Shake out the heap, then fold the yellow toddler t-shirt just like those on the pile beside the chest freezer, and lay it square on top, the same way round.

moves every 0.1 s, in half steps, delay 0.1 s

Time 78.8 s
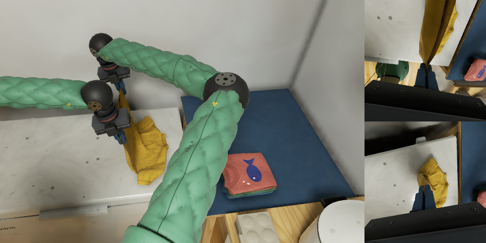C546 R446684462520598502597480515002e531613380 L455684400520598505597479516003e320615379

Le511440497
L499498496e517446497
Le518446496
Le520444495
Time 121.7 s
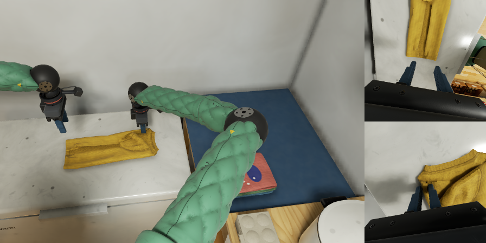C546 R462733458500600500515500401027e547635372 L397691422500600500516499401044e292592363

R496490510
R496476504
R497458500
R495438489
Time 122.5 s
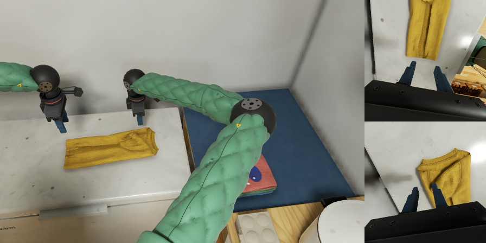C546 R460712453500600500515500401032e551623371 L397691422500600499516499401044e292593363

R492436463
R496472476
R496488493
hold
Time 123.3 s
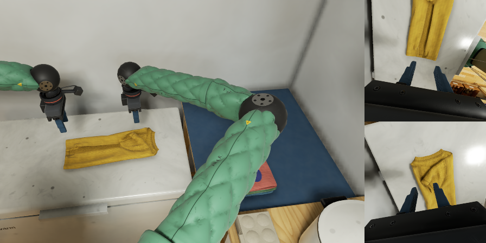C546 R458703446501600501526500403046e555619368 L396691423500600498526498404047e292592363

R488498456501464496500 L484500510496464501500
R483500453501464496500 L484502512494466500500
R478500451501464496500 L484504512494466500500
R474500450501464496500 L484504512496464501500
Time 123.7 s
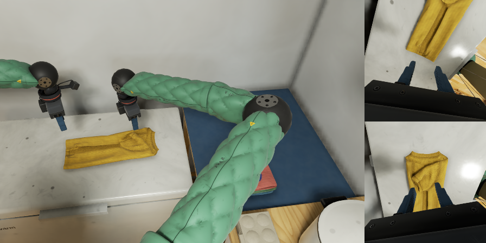C546 R455704437504600503552500414046e556619367 L393691426501600495551495414047e292593363

R473500451501466496500 L486506511497466500500
R468502450501464496500e480500514 L484508512497464500500
R466504450501466496500e480496514 L483508511496466501500
R464504451501466496500 L486510511496466501500e513514510
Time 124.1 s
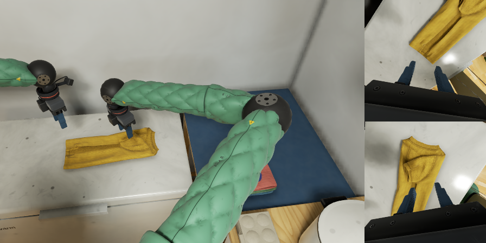C546 R449705426506600506573499431046e555617368 L390694429502600492572493431047e292594363

R461504451501464496500 L486512511496464499500e514514512
R458506454501464496500 L487510512496464499500e510516510
R456508454500464494500 L486514511496466501500
R456508460500466494500 L486514514496466501500
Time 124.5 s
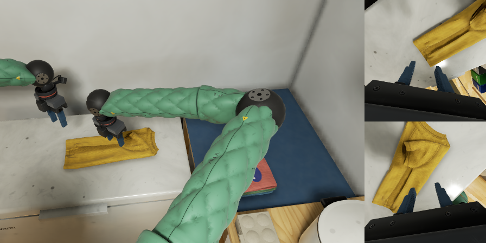C546 R442707417507599508587498450046e552616370 L388696432505599490586491450047e292594364

R453508462501464496500 L486516514497464500500
R450510468501464496500 L486518511497466500500
R447510474501466496500 L486518511496466501500
R444510479501466496500 L488520511494464500500
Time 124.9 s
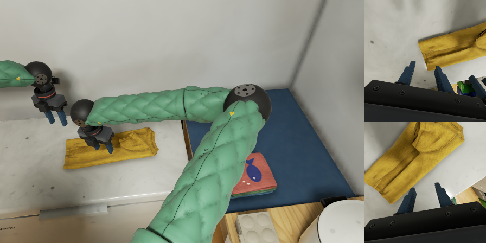C546 R430710409508599512598494479046e543617375 L384701435507599488597490478047e291597364

R444512485501464496500 L490522510496464499500
R442512492501464496500 L494524506497466500500
R438512496503464497500 L499526499496466501500
R436514500503464497500e433508528 L503526497496464501500e520518515
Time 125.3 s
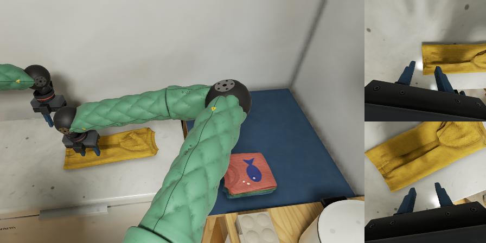C546 R417713408508599515599491506046e531618381 L383707437511598486599490505047e291601365

R438516502501466496500 L501526499497466500500
R435514504501480499500 L501526499497480500500
R432516504 L500530497
R432518504500500500500 L503532497
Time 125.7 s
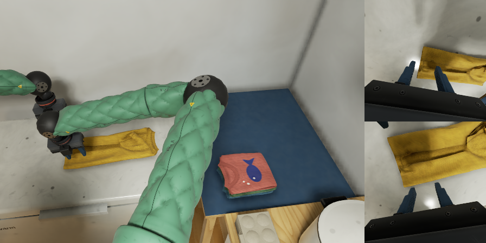C546 R402717409507598517597490521046e516620386 L383714437513598486597490522047e292603366

R435518502 L503532497
R445514500 L503526497
R460510499 L501518496
R480504497 L503508497
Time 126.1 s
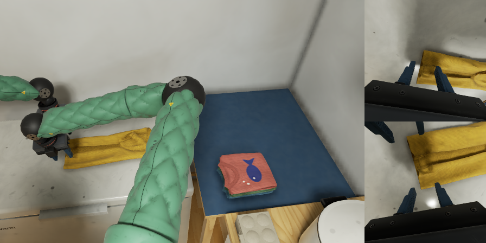C546 R391721409507598517597489521046e506623389 L383720437513598486597490522047e293606367

hold
L503496497
hold
hold
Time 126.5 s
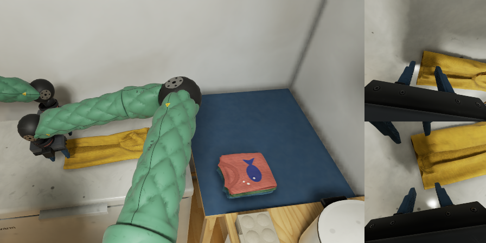C546 R389721409507598517597489521046e504624389 L383721437513598486597490521047e293607367

hold
R504498499 L503498500
hold
hold
R503496497
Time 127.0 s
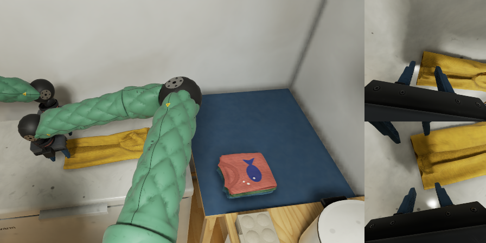C546 R389721409507598517597489521046e504624389 L383721437513598486597490521047e293607367

hold
hold
R504522499501500501497 L506522497501500501497
R507546499 L509546497
R506552500 L509552497501500501500
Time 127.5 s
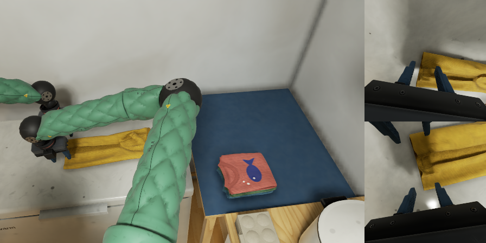C546 R390726409507598518597490521043e504627389 L384726437513598487597490521044e295610369

R501544499 L503544497
R500530497 L500530497
R500516497501500501500 L501516496
R501508496 L501508496
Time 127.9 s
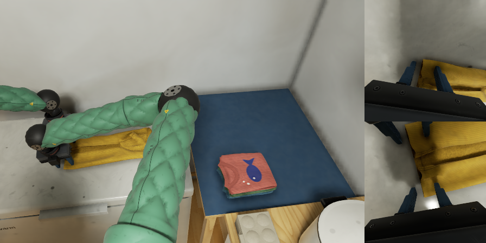C546 R390734409506598518597490521043e503632389 L384734437512598487597491521044e296614370

R503504497 L503502497
hold
hold
hold
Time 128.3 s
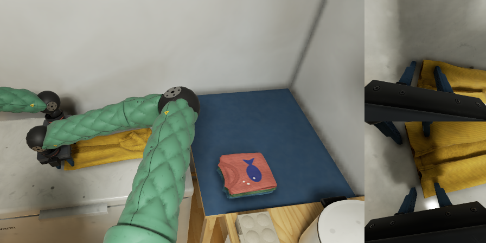C546 R390735409506598518597490521043e503632389 L384735437512598487597491521044e297615370

R504500499499500499494 L503500500501500499493
R507500499499500496487 L506500500501500496486
R510500499500500494500 L508500500502500493500e508520506
R511500500502500493492 L511500500502500493492e507520504
R511500500502500493500 L513500502502500493500
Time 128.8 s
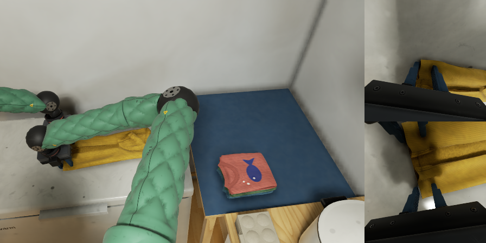C546 R391735409509598517597487521023e502631389 L385735437516598488597487521023e296615369

R511498500502500493492 L511500500502500493493
R513498502503500494500 L511500500502500493500
R510498502501500496495 L510498499501500496494
R510498502501500496500 L510498499501500496500
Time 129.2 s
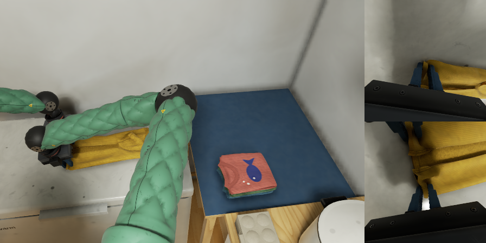C546 R393735410513597519596483521010e501630389 L387735438520597489596483521010e295617369

R507496499500500497495 L510498499501500496495
R507496499501500499495 L507498499500500497495
L506498497500500500500
R506498497500500500500
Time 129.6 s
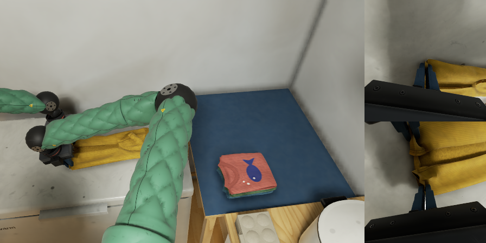C546 R394735410515597519596481521005e501630389 L388735438522597489596480521005e295617369

L503498497500500500500
R503498497500500500490
hold
hold
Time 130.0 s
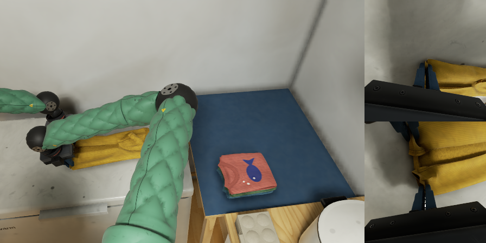C546 R395735410515597519596481521004e501630389 L388735438522597489596480521005e295618369

hold
hold
R501488499e493498501 L503490497
R504478499 L504480499
R507466499499500499500 L507468499
